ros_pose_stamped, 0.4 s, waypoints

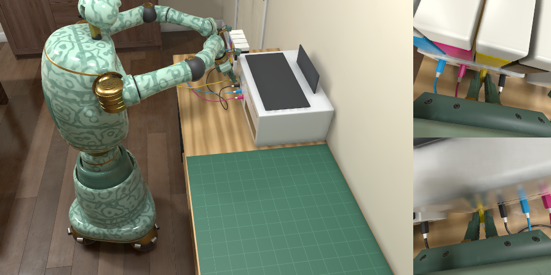R 676 -33 900, 45 -14 -88, -28 -96 1, 12. L 722 140 902, 47 -11 -87, -25 -97 -1, 12. Base. Camera -27 -1343 1935, 28 66 -69, 92 -40 0
right_pose: {position: {x: 0.6762, y: -0.0335, z: 0.8996}, orientation: {x: 0.961, y: -0.136, z: 0.240, w: 0.039}}
right_gripper: {position: 0.0121}
left_pose: {position: {x: 0.7216, y: 0.1398, z: 0.9018}, orientation: {x: 0.960, y: -0.123, z: 0.249, w: 0.026}}
left_gripper: {position: 0.0125}
base: {forward: 0.0000, left: 0.0000, turn_left: 0.000}

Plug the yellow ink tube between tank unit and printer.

right_pose: {position: {x: 0.6950, y: -0.0393, z: 0.8992}, orientation: {x: 0.956, y: -0.134, z: 0.258, w: 0.037}}
right_gripper: {position: 0.0001}
left_pose: {position: {x: 0.7360, y: 0.1365, z: 0.9015}, orientation: {x: 0.956, y: -0.120, z: 0.266, w: 0.029}}
left_gripper: {position: 0.0000}
base: {forward: -0.0003, left: 0.0000, turn_left: 0.000}
